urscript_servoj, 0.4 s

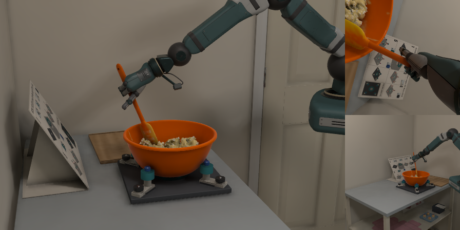R joints -29 41 85 -9 -68, 732 338 247, 79 -20 -57, 23 97 -2, 0, tips 65 96 80, 23 47 56, 5 45 54. Torso joints 712. Base. Camera 28 1611 606, 36 -89 -28, -93 -38 0
servoj([-0.5004, 0.7240, 1.4908, -0.1516, -1.1906])
rq_move(255)
set_thumb([0.065, 0.096, 0.080])
set_index([0.023, 0.047, 0.056])
set_middle([0.005, 0.045, 0.054])
set_torso([0.712])
set_base([0.000, 0.000, 0.0000])

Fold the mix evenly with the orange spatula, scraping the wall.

servoj([-0.6268, 0.6931, 1.6521, -0.3721, -1.3223])
set_thumb([0.064, 0.096, 0.079])
set_index([0.023, 0.049, 0.055])
set_middle([0.005, 0.047, 0.052])
set_base([0.000, 0.000, 0.0006])
